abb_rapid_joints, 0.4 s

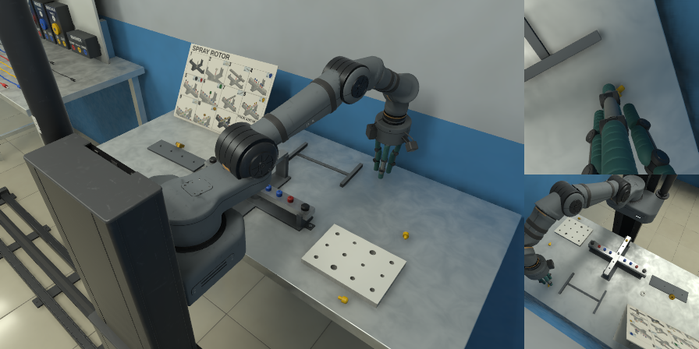R joints 9 5 65 54 -14 66 -142, 724 -142 38, 10 3 -99, 95 30 10, 29. Torso joints 797. Base. Camera -276 -479 777, 61 51 -61, 64 -77 -1
MoveAbsJ [9.5,5.2,65.0,53.9,-14.1,65.8,-142.2], vmax, fine, tool0;
g_MoveTo 28.7;
Set_torso [796.6];
Set_base [0.0,0.0,0.0];

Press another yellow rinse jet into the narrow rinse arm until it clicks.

MoveAbsJ [6.9,8.6,67.0,53.4,-13.2,64.1,-143.7], vmax, fine, tool0;
Set_base [0.0,-0.1,0.0];
